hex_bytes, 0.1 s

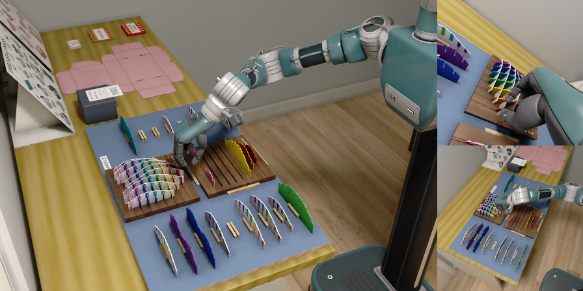R -83 828 1067, -8 100 -3, -95 -9 -31, 4, tips 15 33 124, 16 60 126, 6 44 74, -10 41 66, -21 40 59. Camera 947, 0 59 81, 100 1 0

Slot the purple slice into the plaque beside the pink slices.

90F86880A800800800F57800800800800800800800800800800800800800800800
